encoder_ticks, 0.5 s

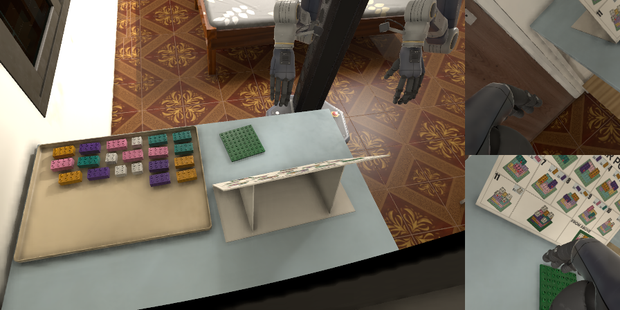R joints 13 5 19 119 17 -91 -27, 405 -316 156, 0 0 -100, 100 0 0, 96, tips 15 -12 123, 21 106 124, 4 106 125, -13 107 122, -28 104 102. L joints 34 24 -81 120 -4 -100 50, 394 60 167, 0 0 -100, -100 0 0, 96, tips 15 12 123, 21 -106 124, 4 -106 125, -12 -107 122, -28 -104 102. Torso joints 610. Base. Camera 1115 -513 836, -55 3 -84, 0 100 4
2190,2107,2262,3400,2239,1011,1746,96,15,-12,123,21,106,124,4,106,125,-13,107,122,-28,104,102,2437,2325,1127,3416,2002,914,2614,96,15,12,123,21,-106,124,4,-106,125,-12,-107,122,-28,-104,102,610,0,0,2048

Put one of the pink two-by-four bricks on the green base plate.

2191,2108,2263,3398,2240,1010,1745,96,15,-12,123,21,106,124,4,106,125,-13,107,122,-28,104,102,2434,2326,1129,3415,2002,913,2615,96,15,12,123,21,-106,124,4,-106,125,-13,-107,122,-28,-104,102,610,8,-91,2050
